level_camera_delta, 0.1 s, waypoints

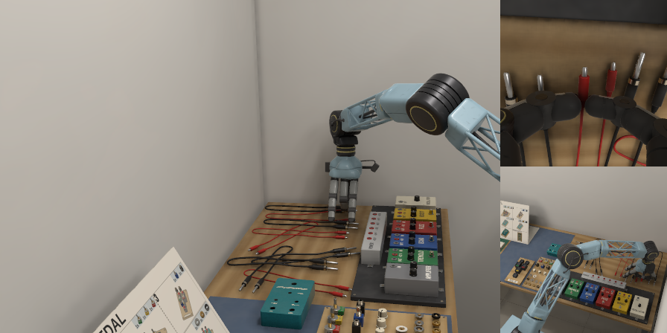R 269 692 1910, -2 100 -8, -26 -9 -96, 3, tips 0 -15 158, 30 111 167, 0 11 160, -30 111 167. Base. Camera 722, -1 27 96, 100 5 0

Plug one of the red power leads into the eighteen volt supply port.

R499497500501500499497t500503498i500500500m500496498r500500500 B500500500
